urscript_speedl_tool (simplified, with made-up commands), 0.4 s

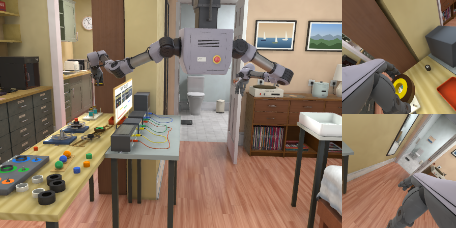R 536 327 2233, 0 100 0, -13 0 99, 96, tips 15 -12 123, 26 105 124, 5 106 125, -16 106 122, -40 102 103. L -536 266 2201, -2 100 -1, -3 -1 -100, 68, tips 15 -6 124, 24 -89 126, 5 -88 125, -12 -42 56, -28 -39 51. Base. Camera 555, 0 22 98, 100 -2 0

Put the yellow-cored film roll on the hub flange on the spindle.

right: speedl(in_tool([0.000, 0.000, 0.000, 0.00, 0.00, 0.00]), a=5)
right: rq_move(0)
right: set_thumb([0.000, 0.000, 0.000])
right: set_index([0.000, 0.000, 0.000])
right: set_middle([0.000, 0.000, 0.000])
right: set_ring([0.000, 0.000, 0.000])
right: set_little([0.000, 0.000, 0.000])
left: speedl(in_tool([0.000, 0.000, 0.000, 0.00, 0.00, 0.00]), a=5)
left: rq_move(115)
left: set_thumb([0.000, 0.000, 0.000])
left: set_index([0.000, 0.000, 0.000])
left: set_middle([0.000, 0.000, 0.000])
left: set_ring([0.000, 0.000, 0.000])
left: set_little([0.000, 0.000, 0.000])
set_base([-0.275, 0.047, 0.392])
